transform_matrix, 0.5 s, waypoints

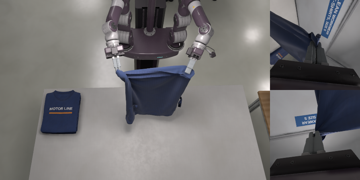R 500 -203 727, 89 18 -41, -20 98 0, 4. L 497 158 705, 77 -41 -48, 50 -6 86, 7. Base. Camera 1091 -118 1732, -43 0 -90, 1 100 -1
right matrix: -0.406 -0.199 0.892 0.500 -0.082 0.980 0.181 -0.203 -0.910 0.000 -0.414 0.727; gripper: 0.004
left matrix: 0.387 0.500 0.774 0.497 0.908 -0.061 -0.414 0.158 -0.160 0.864 -0.478 0.705; gripper: 0.007
base: 0.000 0.000 0.000

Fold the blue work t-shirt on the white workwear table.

right matrix: -0.405 -0.199 0.892 0.500 -0.082 0.980 0.182 -0.208 -0.911 0.001 -0.413 0.728; gripper: 0.003
left matrix: 0.383 0.501 0.776 0.497 0.910 -0.058 -0.412 0.162 -0.161 0.864 -0.477 0.705; gripper: 0.003
base: 0.000 0.000 -0.001
